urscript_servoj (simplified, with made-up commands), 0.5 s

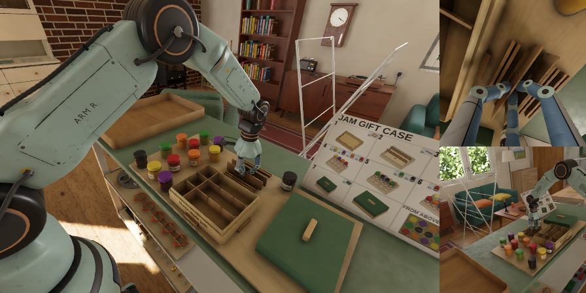R joints 7 40 86 1 47 -7, 552 -65 51, 0 0 -100, 100 -1 0, 9, tips 0 -12 147, 12 7 147, -10 6 147. Torso joints 283. Base. Camera 60 -373 533, 62 56 -55, 68 -73 4
servoj([0.1143, 0.7062, 1.4956, 0.0204, 0.8140, -0.1222])
rq_move(239)
set_thumb([0.000, -0.012, 0.147])
set_index([0.012, 0.007, 0.147])
set_middle([-0.010, 0.006, 0.147])
set_torso([0.283])
set_base([0.000, 0.000, 0.0000])

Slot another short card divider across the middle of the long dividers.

servoj([0.1148, 0.6842, 1.4961, 0.0202, 0.8353, -0.1223])
rq_move(252)
set_index([0.003, 0.002, 0.146])
set_middle([-0.008, 0.006, 0.147])
